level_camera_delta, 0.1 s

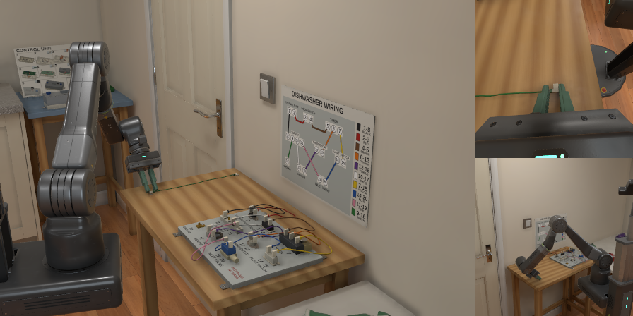R -298 706 1687, 31 77 -56, -87 0 -49, 17. Base. Camera 723, 0 34 94, 100 1 0

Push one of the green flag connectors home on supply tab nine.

R502488501500500500483 B500500500
